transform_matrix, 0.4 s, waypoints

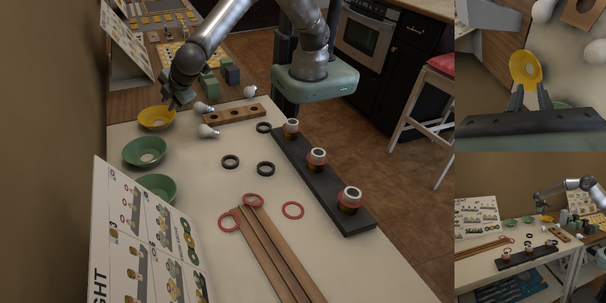R 227 -607 937, -51 -30 -80, 70 40 -60, 24. Base. Camera 1055 -657 1424, -73 21 -65, 30 95 -3
matrix: -0.502 0.695 -0.514 0.227 0.865 0.403 -0.300 -0.607 -0.001 -0.595 -0.804 0.937; gripper: 0.024
base: 0.000 0.000 0.000

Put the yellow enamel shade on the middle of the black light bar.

matrix: -0.502 0.695 -0.514 0.208 0.865 0.403 -0.300 -0.616 -0.001 -0.595 -0.803 0.856
